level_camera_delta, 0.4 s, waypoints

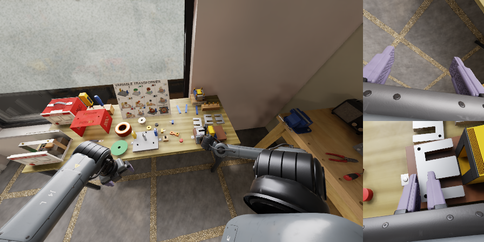R 131 769 462, -9 73 67, 99 0 14, 16. L -296 641 155, 0 100 1, 78 -1 63, 94. Base. Head -58 52. Camera 1671, 0 79 62, 100 0 0

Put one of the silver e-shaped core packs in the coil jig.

R523500504501500500484 L500500500 B500500500
